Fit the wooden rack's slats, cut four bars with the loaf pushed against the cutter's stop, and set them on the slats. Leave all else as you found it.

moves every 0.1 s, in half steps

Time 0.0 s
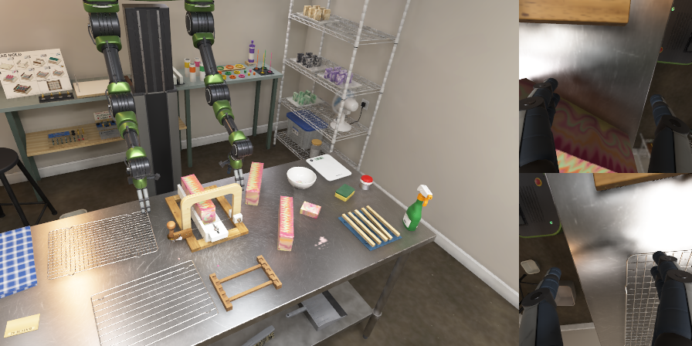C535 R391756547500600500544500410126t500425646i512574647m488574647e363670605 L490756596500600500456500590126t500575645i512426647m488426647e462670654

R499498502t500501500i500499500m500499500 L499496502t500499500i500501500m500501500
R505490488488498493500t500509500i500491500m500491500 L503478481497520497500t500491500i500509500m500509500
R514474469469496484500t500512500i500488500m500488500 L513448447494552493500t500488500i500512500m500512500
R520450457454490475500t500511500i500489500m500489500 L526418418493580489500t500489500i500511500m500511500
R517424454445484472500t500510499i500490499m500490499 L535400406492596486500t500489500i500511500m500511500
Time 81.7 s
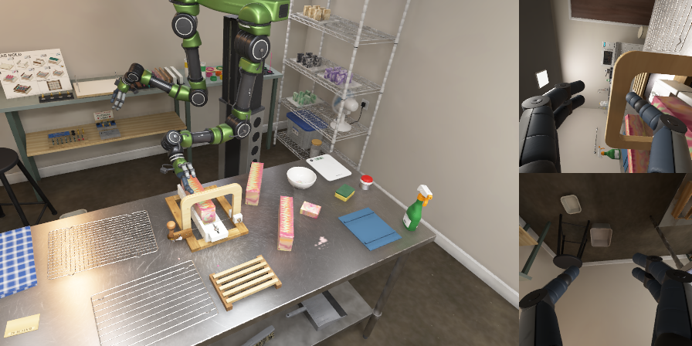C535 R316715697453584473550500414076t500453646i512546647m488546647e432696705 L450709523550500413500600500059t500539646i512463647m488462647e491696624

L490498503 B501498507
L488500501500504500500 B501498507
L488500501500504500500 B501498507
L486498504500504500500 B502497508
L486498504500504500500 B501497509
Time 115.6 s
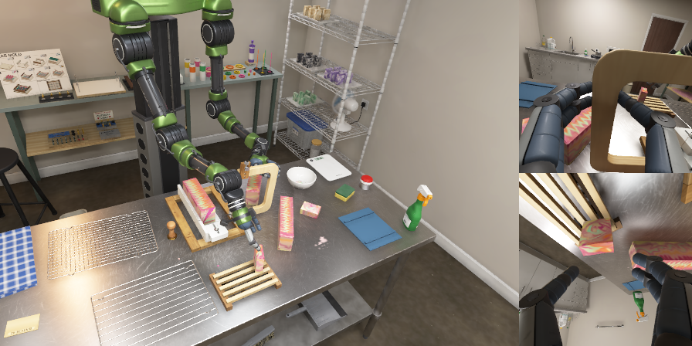C535 R516724471549587502494501600076t500453645i512546647m488546647e428675549 L532715554549500413413493451029t500523645i512476646m488476646e461697673

R407476606498548492500
R390490623496556493500
R382496631495560491500
R379500634495564491500
R377502635495564491500
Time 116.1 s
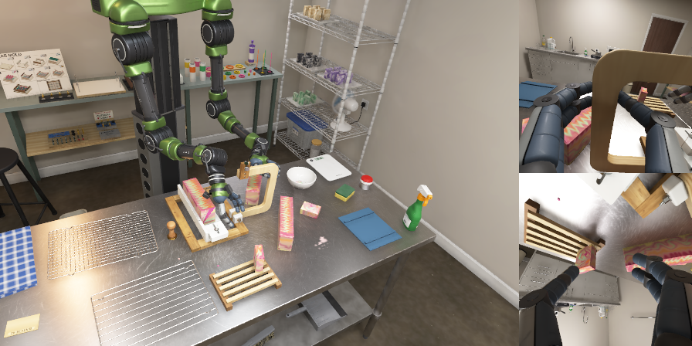C535 R494722496550584479534503594076t500453645i512546647m488546647e408693575 L532715554549500413413493451029t500523645i512476646m488476646e462697673

R377502635495566491500
R379504634495564491500
R379504634495564491500
R381504634495564491500
R387508626496562493500
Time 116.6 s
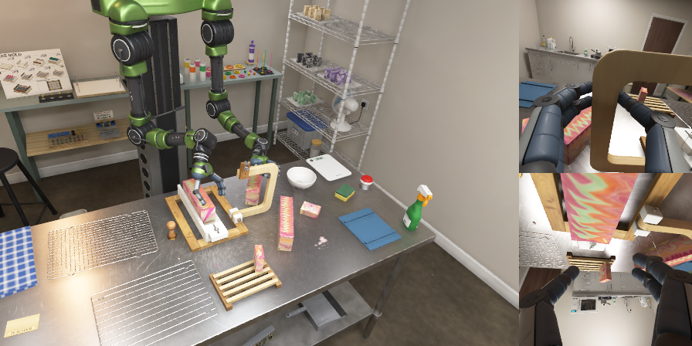C535 R470723522541580456572502570076t500453645i512546647m488546647e385697594 L532715554549500413413493451029t500523645i512476646m488476646e462697673

R396512613496556493500
R420524586498542494500
R444532561499528496500
R470530533500516500500
hold
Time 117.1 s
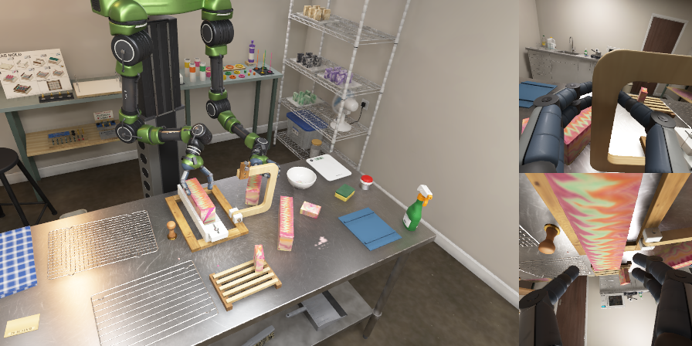C535 R456727536532578445587500550076t500453645i512546647m488546647e371696597 L532715554549500413413493451029t500523645i512476646m488476646e462697673

hold
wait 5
R499500502
hold
hold
R499514502
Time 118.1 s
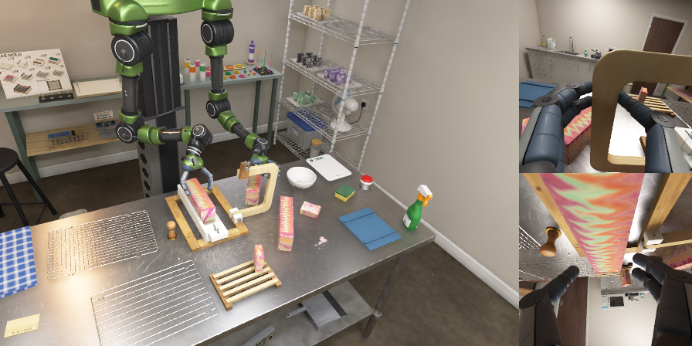C535 R456728537531578445587500550076t500453645i512546647m488546647e371696596 L532715554549500413413493451029t500523645i512476646m488476646e462697673

R499530504
R497542505499500498500
R497546505t500505500i500496500m500496500
R497542505t500503500i500498500m500498500
R497538505t500508500i500494500m500494500
